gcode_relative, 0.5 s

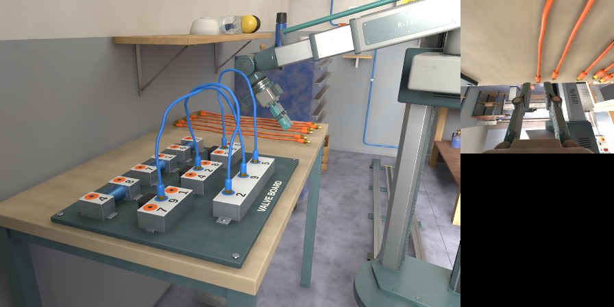R 194 -461 60, -16 58 -80, -97 -26 0, 24. Base. Camera 1192 42 355, -76 -55 -34, -59 81 0

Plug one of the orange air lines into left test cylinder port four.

G91 G1 X-3.2 Y6.4 Z-4.0 A1.4 B0.3 C-1.1 S24.2
